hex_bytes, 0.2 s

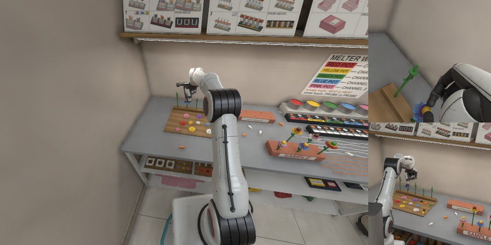R 28 575 834, 0 100 0, -19 0 98, 3, tips 24 48 155, 27 80 158, 9 64 89, -14 61 80, -31 59 72. Base. Camera 688, 0 71 71, 100 0 0

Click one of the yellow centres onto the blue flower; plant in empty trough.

80580082C800800800FFF80D8497D880B7BA7CD800800800800800800800800800800800800
